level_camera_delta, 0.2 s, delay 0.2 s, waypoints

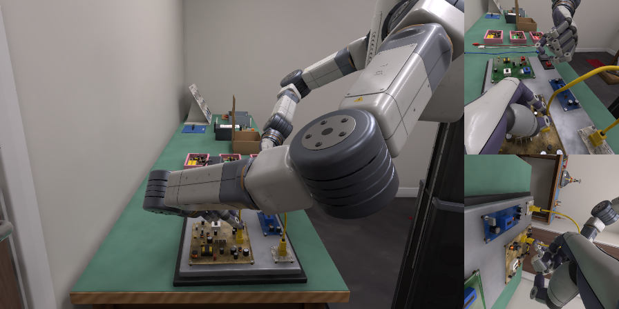R 47 310 738, -77 55 -34, 40 0 -92, 12, tips 17 28 106, 18 66 108, 7 44 74, -10 40 66, -21 39 60. L 21 356 609, 68 73 9, 8 4 -100, 0, tips 17 -39 125, 19 -54 127, 6 -45 63, -10 -43 56, -22 -42 51. Base. Camera 442, 1 30 95, 100 -3 0

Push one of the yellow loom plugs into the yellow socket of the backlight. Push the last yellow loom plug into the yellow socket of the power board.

R500499500500500500501t500500501m500500500r500500499l499500499 L504504498499495500500t499487496i500514495m500500500r500500501l501501502 B500500500
